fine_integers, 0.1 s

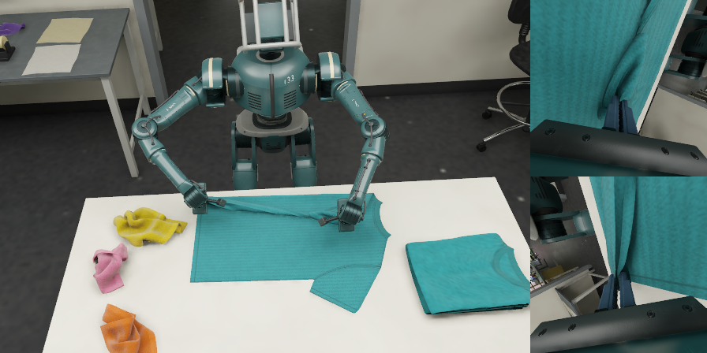R 348 -278 841, -65 0 -76, 76 -1 -65, 6. L 468 225 844, -61 -1 -79, -79 0 61, 3. Base. Camera 1665 -32 2281, -70 0 -71, 3 100 -4
34771,-27763,84073,-18190,-18073,6634,622,46756,22460,84428,18406,-18416,-6195,319,0,0,0

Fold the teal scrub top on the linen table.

34777,-27770,84075,-18185,-18071,6641,3322,46750,22441,84438,18459,-18414,-6288,3319,19,0,0
